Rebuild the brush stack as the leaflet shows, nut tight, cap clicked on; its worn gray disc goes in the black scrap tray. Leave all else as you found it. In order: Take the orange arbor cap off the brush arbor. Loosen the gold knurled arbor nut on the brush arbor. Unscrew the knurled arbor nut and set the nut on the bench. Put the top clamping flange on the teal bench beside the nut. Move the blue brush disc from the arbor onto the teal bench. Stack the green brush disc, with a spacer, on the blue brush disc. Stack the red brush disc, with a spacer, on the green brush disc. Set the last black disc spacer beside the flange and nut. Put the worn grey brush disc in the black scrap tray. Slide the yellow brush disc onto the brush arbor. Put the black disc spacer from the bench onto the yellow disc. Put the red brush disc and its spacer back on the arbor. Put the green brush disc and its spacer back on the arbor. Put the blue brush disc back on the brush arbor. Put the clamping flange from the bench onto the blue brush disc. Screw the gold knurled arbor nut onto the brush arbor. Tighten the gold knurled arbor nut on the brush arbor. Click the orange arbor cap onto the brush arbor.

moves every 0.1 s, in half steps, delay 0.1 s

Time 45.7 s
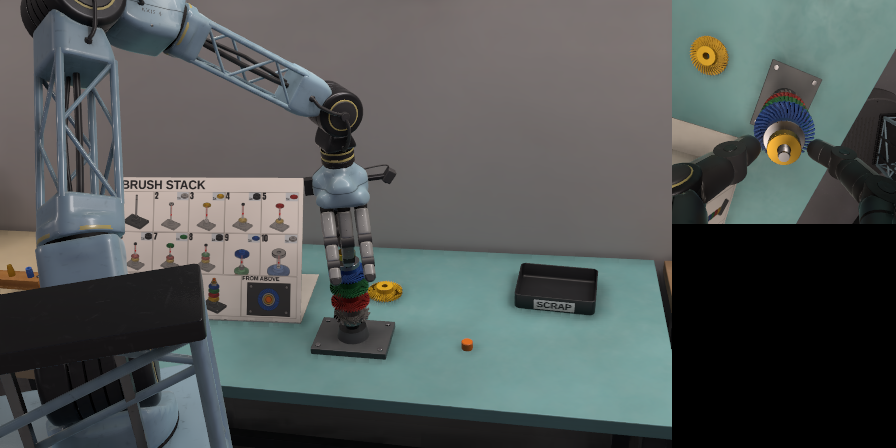C528 R491692586500600500500500400045t500465676i530621660m500533678r470625657e404560540

R500500500500598500500t500505500m500494500
R500500500500598500500m500495500
R500500498500596502500t500505500m500494500
R500502500500584500500t500504500m500495500e468542529
R500502500500550500500t500504500m500498500
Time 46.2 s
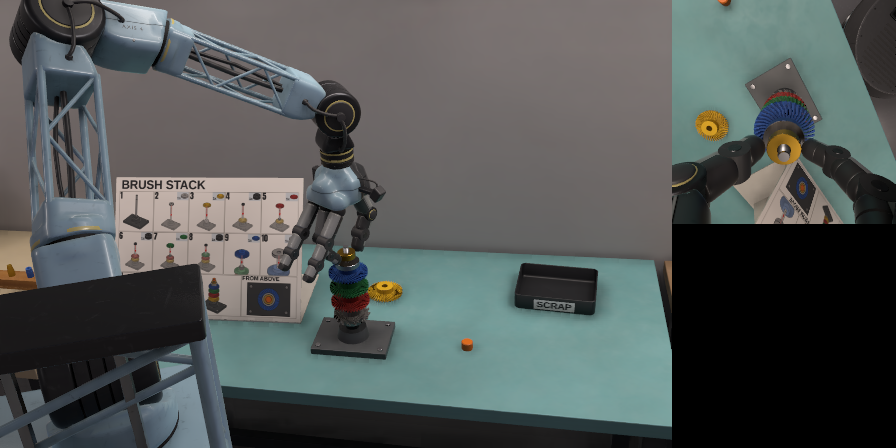C528 R491692586500600500423500436033t500470676i530621660m500527678r470625657e394570548

R500500500500518500500t500502499m500494498
Rt500507498i500500499m500486495r500497503
Rt500512496i500496503m500479492r500492506
R500500500500498500500t500513496i500493505m500478492r500491508
R502498500500472500500t500514496i500494504m500478492r500492506
